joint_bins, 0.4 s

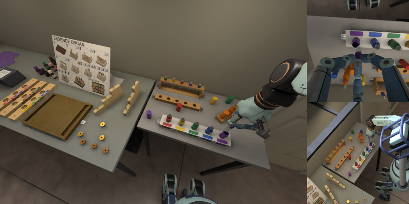R joints 14 -9 123 4 56 -70, 308 -75 158, 1 0 -100, 59 81 1, 12, tips 0 -14 146, 12 7 146, -12 7 145. Torso joints 203. Base. Camera 48 222 592, 58 10 -81, 16 -99 0

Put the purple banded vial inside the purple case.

131 126 131 129 127 124 0 128 128 128 128 128 128 128 128 128 128 128 128 128
